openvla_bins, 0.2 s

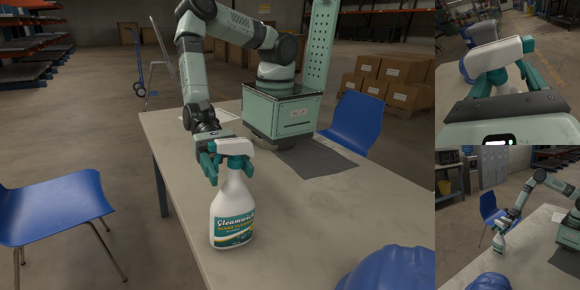R 28 57 510, 35 59 -73, -93 17 -31, 67. Camera 481, -1 -90 -45

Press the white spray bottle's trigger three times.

126 129 127 128 128 128 199
